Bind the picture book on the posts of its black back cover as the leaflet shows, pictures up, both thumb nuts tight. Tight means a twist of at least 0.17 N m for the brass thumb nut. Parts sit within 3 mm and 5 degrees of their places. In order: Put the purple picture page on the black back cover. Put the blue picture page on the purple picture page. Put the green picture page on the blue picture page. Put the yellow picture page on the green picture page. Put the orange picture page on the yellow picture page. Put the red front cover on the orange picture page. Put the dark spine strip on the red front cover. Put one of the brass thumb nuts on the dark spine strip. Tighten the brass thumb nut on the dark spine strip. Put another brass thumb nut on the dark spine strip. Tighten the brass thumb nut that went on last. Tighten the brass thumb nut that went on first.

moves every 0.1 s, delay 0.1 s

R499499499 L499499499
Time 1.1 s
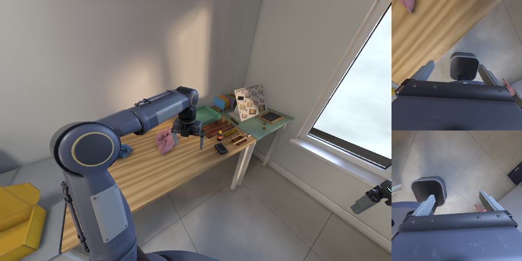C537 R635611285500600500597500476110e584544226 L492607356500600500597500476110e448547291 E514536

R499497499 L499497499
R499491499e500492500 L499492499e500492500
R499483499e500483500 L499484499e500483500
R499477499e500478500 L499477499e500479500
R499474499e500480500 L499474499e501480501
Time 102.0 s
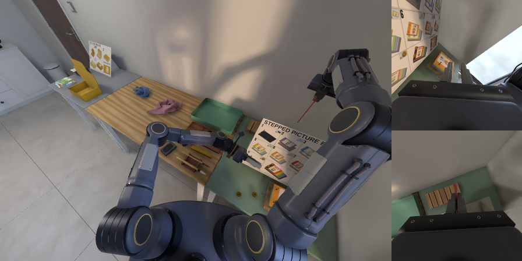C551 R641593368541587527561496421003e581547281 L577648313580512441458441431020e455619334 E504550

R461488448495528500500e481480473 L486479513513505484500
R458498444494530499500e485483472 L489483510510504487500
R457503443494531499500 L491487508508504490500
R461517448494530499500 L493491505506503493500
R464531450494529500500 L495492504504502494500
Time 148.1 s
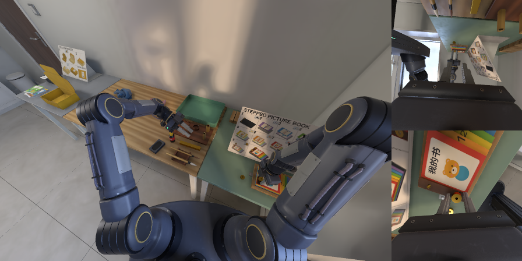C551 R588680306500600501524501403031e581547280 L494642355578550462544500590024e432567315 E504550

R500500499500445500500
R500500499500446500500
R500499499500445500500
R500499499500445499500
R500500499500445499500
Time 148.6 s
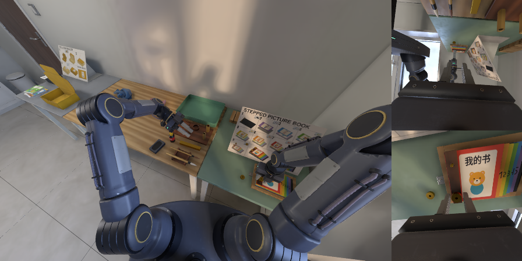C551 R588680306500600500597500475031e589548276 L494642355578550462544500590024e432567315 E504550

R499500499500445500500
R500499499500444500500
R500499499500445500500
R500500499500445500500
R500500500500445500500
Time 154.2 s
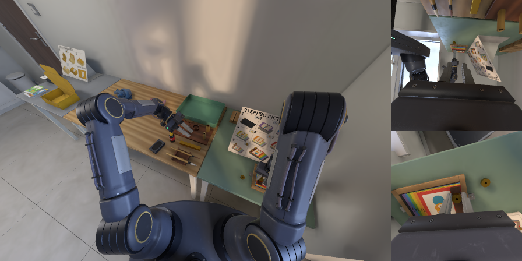C551 R588680305500600500415500553024e559549293 L494642355578550462544500590024e432567315 E504550

hold
hold
hold
hold
R500499499500477500500
R500499499500453500500e520495489
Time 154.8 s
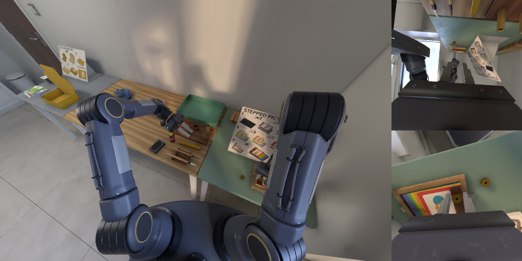C551 R588680305500600500409500541031e561549292 L494642355578550462544500590024e432567315 E504550

R500500499501444500500
R500500499501445500500
R499499500500445500500
R499499500500446500500
R500499499500444500500
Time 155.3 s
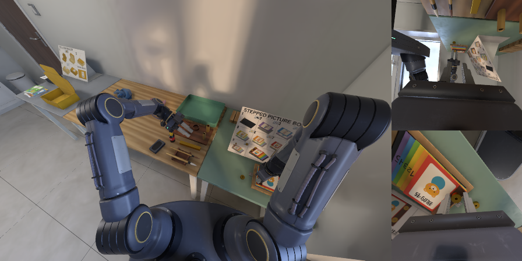C551 R588680306500600500420500440031e572547286 L494642355578550462544500590024e432567315 E504550

R500500499500445500500
R500499499500446500500
R500499499500446500500
R500499499500445500500
R500500499500444500500
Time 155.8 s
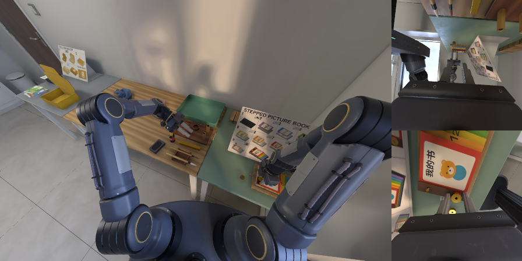C551 R588680306500600500514500401031e579547282 L494642355578550462544500590024e432567315 E504550

R500500499500445500500
R500499499500445500500
R500499499500445500500
R499499499500444500500
R499499499500446500500
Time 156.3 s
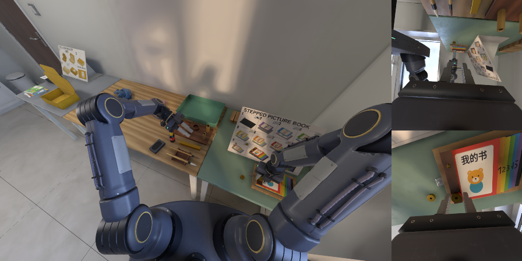C551 R588680306500600500594500465031e587548277 L494642355578550462544500590024e432567315 E504550

R500500499500446500500
R500500499500444500500
R500499500501444500500
R500499499500445500500
R500500499500445500500
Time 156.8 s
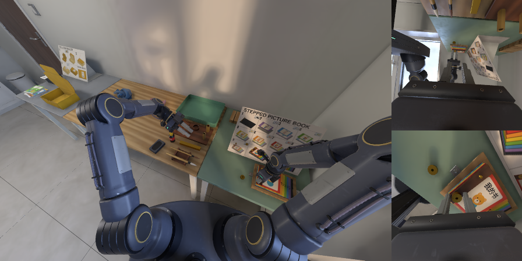C551 R588680305500600500576500565031e594550273 L494642355578550462544500590024e432567315 E504550

R499500500500445500500
R500499499500445500500
R500499499501446500500
R500499499501444500500
R499499499500445500500
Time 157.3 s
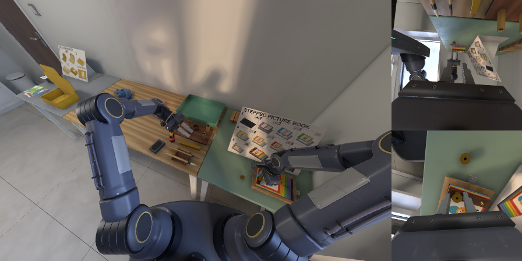C551 R588680306500600500480500598031e600552270 L494642355578550462544500590024e432567315 E504550

R499500499500445499500e513507494
R500500499500444500500
R500500499500445500500
R500499500501445500500
R499499499500449500469
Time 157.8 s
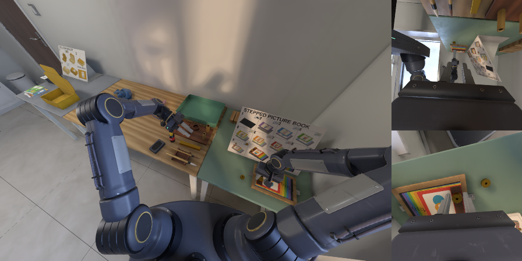C551 R588680306500600500405500531031e606556266 L494642355578550462544500590024e432567315 E504550

R499499499500468500500
hold
R500500499
R500500499500500500500
hold
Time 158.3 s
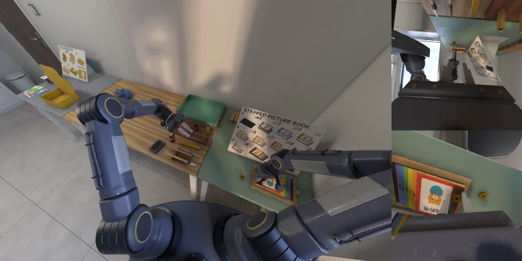C551 R588680306500600500400500503024e607556265 L494642355578550462544500590024e432567315 E504550

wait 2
R500500499500524500500
R500500499500547500500
R500500499500555500500
R500500499500556500500
R500500499500557500500
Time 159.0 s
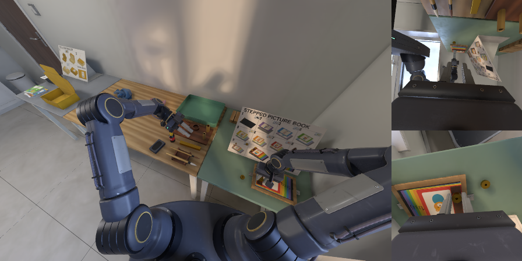C551 R588680306500600500424500565024e603554268 L494642355578550462544500590024e432567315 E504550

R500500499500555500500
R500500499500556500500
R500500499500556500500
R500500498500555500500
R500500498500556500500
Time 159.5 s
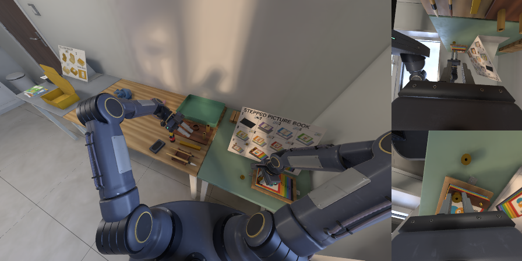C551 R588680306500600500519500598024e598551271 L494642355578550462544500590024e432567315 E504550

R500500498500556500500
R500500499500556500500
R500500499500556500500
R500500499500556500500
R500500499500555500500
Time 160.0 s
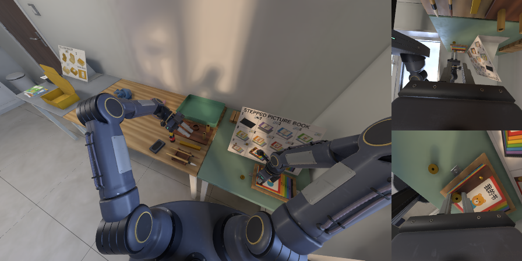C551 R588680306500600500595500531024e591549275 L494642355578550462544500590024e432567315 E504550

R499500499500556500500
R499500499500556500500
R499500499500555500500
R499500499500556500500
R499500499500552500500
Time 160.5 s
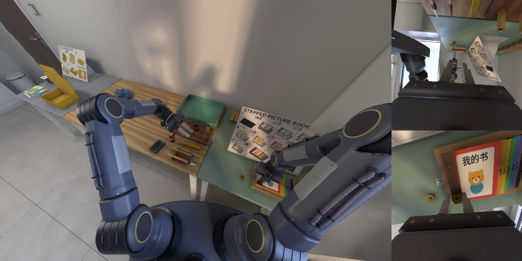C551 R588680306500600500573500431024e584547280 L494642355578550462544500590024e432567315 E504550

R499500499500539500500e494500505
R499500499500526500500
R500499499500489500500e500500501
R500499499500480500500
hold
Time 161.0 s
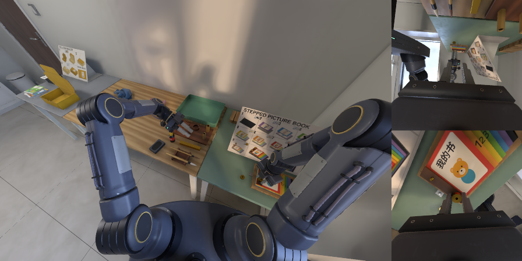C551 R588680305500600500545500411024e582547281 L494642355578550462544500590024e432567315 E504550

hold
hold
R500499500500500500510
hold
hold
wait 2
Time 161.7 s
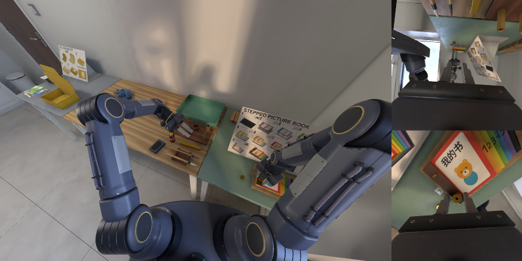C551 R588680306500600500546500411034e582547281 L494642355578550462544500590024e432567315 E504550

R499500499
R499498499500494500508
R500495499500484500500
R500492499500472500500
R499488499500461500500
R495486500500455500500
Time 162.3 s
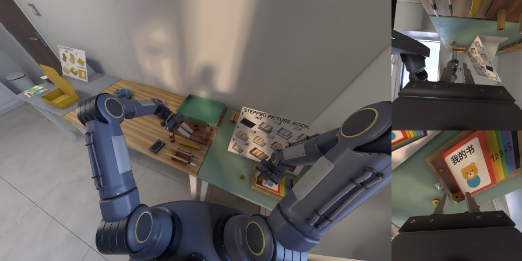C551 R588677306500600500577500437042e584546276 L494642355578550462544500590024e432567315 E504550

R488488503500452500500
R481493506500451500500
R475497508500451500500
R472499509500451500500
R474500508500452500500
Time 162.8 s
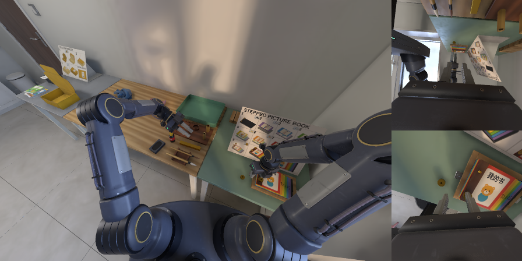C551 R577673309500600500597500525042e585545274 L494642355578550462544500590024e432567315 E504550

R478501507500453500500
R482503506500453500500
R487507504500452501500
R492510502500452501500
R496512501501456500500
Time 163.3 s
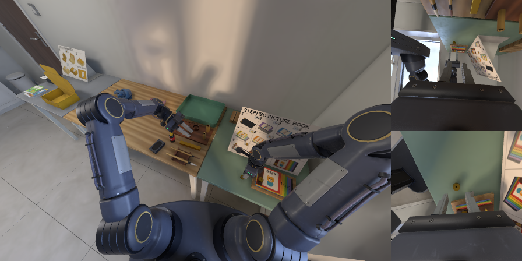C551 R569676313500600500539500592042e587549280 L494642355578550462544500590024e432567315 E504550

R498513500501464500500
R499511499500476500500
R500508499500489500500
R500505499
R500502499
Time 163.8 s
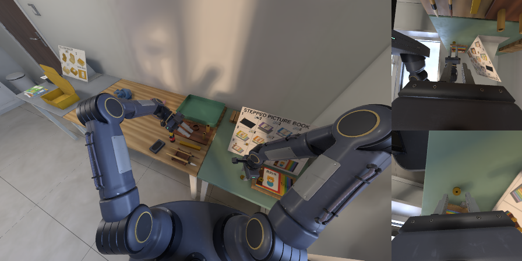C551 R568682313500600500501500600042e589553285 L494642355578550462544500590024e432567315 E504550

R500500499
hold
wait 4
R500508499
R500517499
R499521500
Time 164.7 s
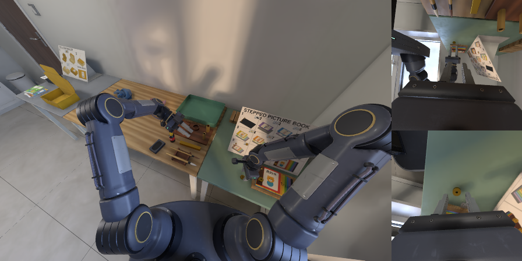C551 R568685313500600500502500600042e588556289 L494642355578550462544500590024e432567315 E504550

R499518500
R499510500
hold
R500499499
R500499499500500500460
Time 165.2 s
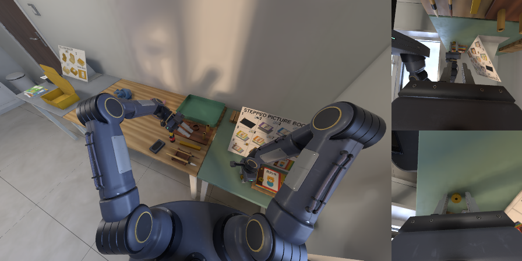C551 R568691313500600500502500600042e587559294 L494642354578550462544500590024e432567315 E504550

R500499499500500500460
R500500499500500500460
R500500499500500500462
hold
hold
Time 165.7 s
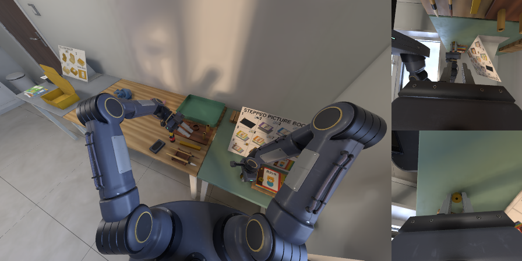C551 R568691313500600500502500600024e587559294 L494642355578550462544500590024e432567315 E504550

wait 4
R500493499500491500500
R500484499501480499500
R500474499501470499500
R501466500500462500500
R509461502499459500500
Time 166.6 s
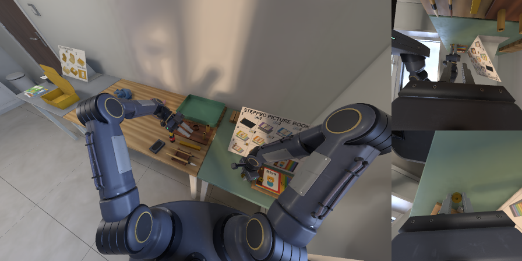C551 R568683313501600501467500594024e592554283 L494642354578550462544500590024e432567315 E504550

R518462505500458500500
R531474509500458500500
R541489512500460500500
R544497514500466500500
R541500513500475500500
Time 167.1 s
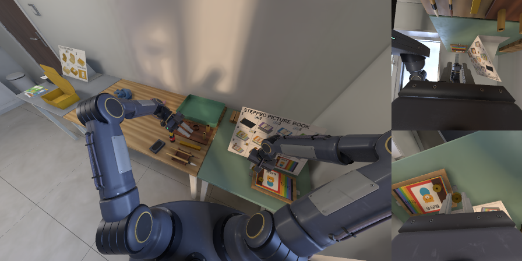C551 R583669318500600501411500545024e601552268 L494642355578550462544500590024e432567315 E504550

R531506509500486499500
R520511505
R509513502
R501512500
R499507500
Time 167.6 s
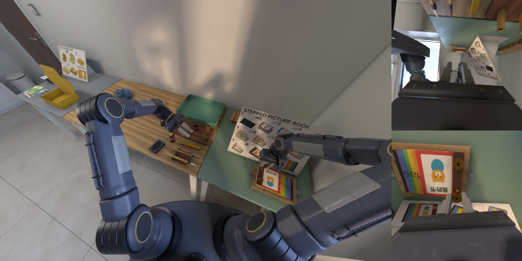C551 R596674322501600500404501529024e606558271 L494642355578550462544500590024e432567315 E504550

hold
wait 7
R499500498
R499502497
R500504497
R500504498
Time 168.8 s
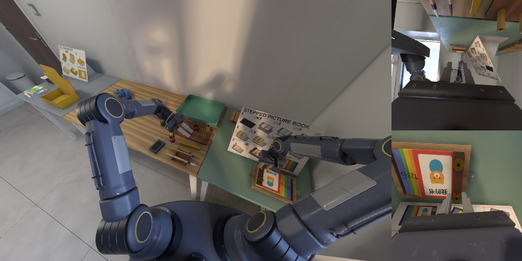C551 R595676321501600500404501529024e606558271 L494642355578550462544500590024e432567315 E504550

R499504499
R499504499
R500503499
R500503499
R500503499
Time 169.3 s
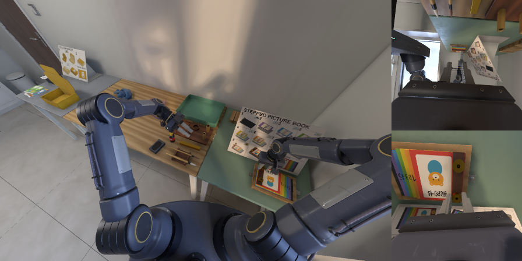C551 R595679321501600500404501529024e607560273 L494642355578550462544500590024e432567315 E504550

hold
R500499499
hold
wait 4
R500499499500524501500
R500499499500547501500
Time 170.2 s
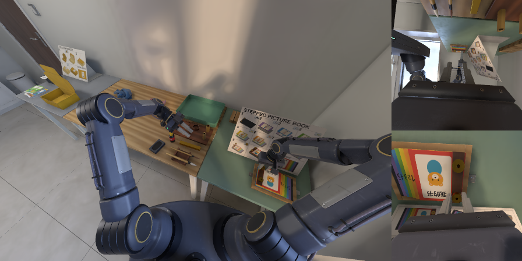C551 R595679321500600500406500534024e606559273 L494642355578550462544500590024e432567315 E504550

R500499499500554500500
R500499499500556500500
R500499499500556500500
R500499499500555500500
R500499499500556500500
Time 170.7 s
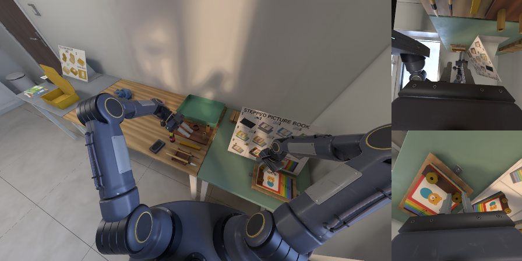C551 R595679321500600500482500598024e600556277 L494642355578550462544500590024e432567315 E504550

R500499499500556500500
R500499498500556500500
R500499498500556500500
R500500498500556500500
R500500499500556500500
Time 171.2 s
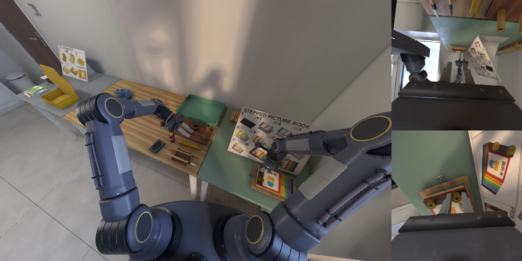C551 R595679321500600500577500564024e593553281 L494642354578550462544500590024e432567315 E504550

R500500499500556500500
R500500499500556500500
R500500499500556500500
R500500499500555500500
R499500499500555500500
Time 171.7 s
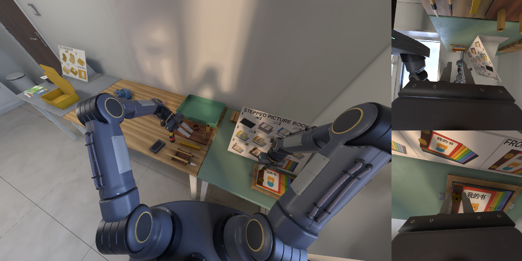C551 R596679321500600500593500463024e585551285 L494642355578550462544500590024e432567315 E504550

R499500499500556500500
R499500499500556500500
R499500499500555500500
R499500499500555500500
R499500499500556500500
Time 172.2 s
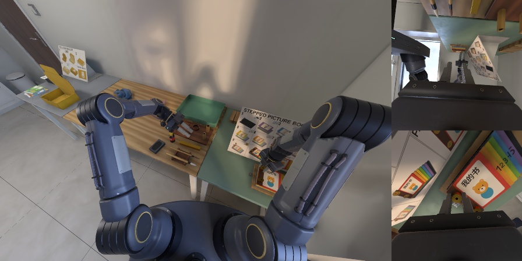C551 R596679321500600500513500401024e575551291 L494642355578550462544500590024e432567315 E504550

R499500499500556500500
R499500499500555500500
R499500499500556500500
R499500499500555500500
R499500500500556500500
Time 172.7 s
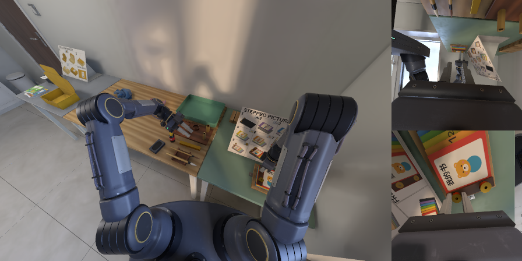C551 R596679321500600500419500441024e564553297 L494642355578550462544500590024e432567315 E504550

R500500500500555500500
R500500500500555500500
R500500499500555500500
R500500499500555500500
R500500499500551500510
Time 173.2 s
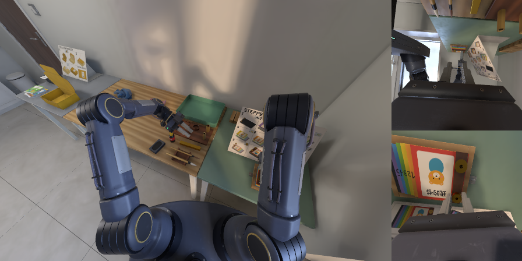C551 R595679321500600500409500542024e552558303 L494642354578550462544500590024e432567315 E504550

R500500499500532500508
R500500499500511500500
hold
hold
R500500498500500500500
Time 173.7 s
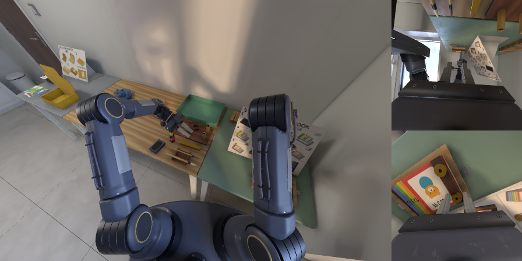C551 R595679321500600500432500573032e549560305 L494642354578550462544500590024e432567315 E504550

hold
R500499499
hold
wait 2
R500500499500476500500
R500500499500453500500
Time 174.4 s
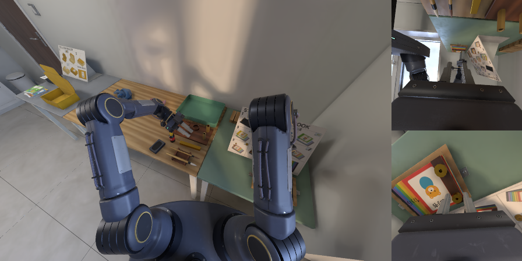C551 R595680321500600500422500563032e550559304 L494642354578550462544500590024e432567315 E504550

R501499499500445500500
R501499499500445500500
R500499500500444500500
R499499499500445500500
R500499499500445500500
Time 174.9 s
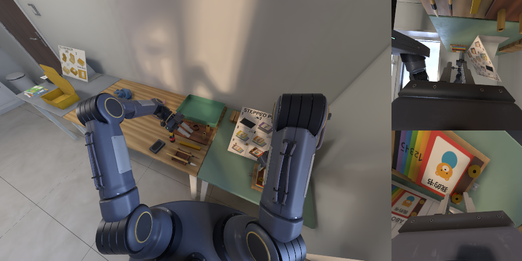C551 R595679321500600500407500463032e562554298 L494642354578550462544500590024e432567315 E504550

R500499499500444500500
R500500499500445501500
R500500499500445501500
R500499499501446500500
R499499499501445500500
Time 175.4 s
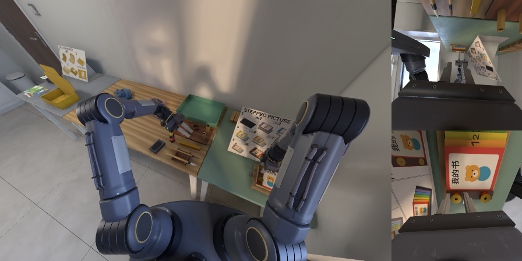C551 R595680321500600500488500401032e573551292 L494642354578550462544500590024e432567315 E504550

R500499499500444500500
R500499499500445500500
R500499499500445500500
R500500499500445500500
R500500499500445500500
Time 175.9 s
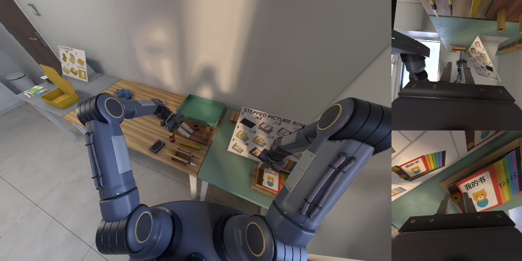C551 R596680321500600500581500441032e583551287 L494642355578550462544500590024e432567315 E504550

R499499499500445500500
R499499499500444500500
R500499499500445500500
R500499499500444500500
R500499500500445500500
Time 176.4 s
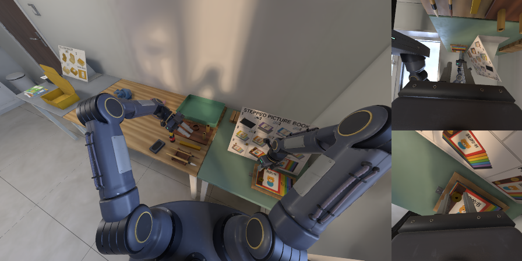C551 R595679321500600500591500542032e592553282 L494642355578550462544500590024e432567315 E504550

R500500499500445500500
R499500499500444500500
R499499499500444500500
R500499499500445500500
R500499499501445500500
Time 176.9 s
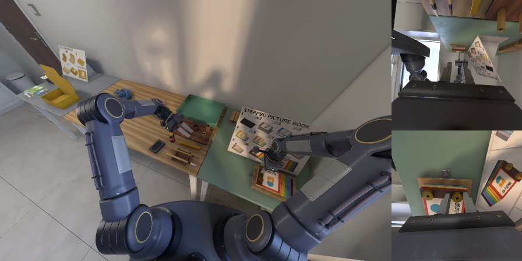C551 R595679321500600499508500600032e599555278 L494642355578550462544500590024e432567315 E504550

R500500499501444500500
R499500499500445500500
R499499500500444500500
R500499500500445500500
R500500499500449500469
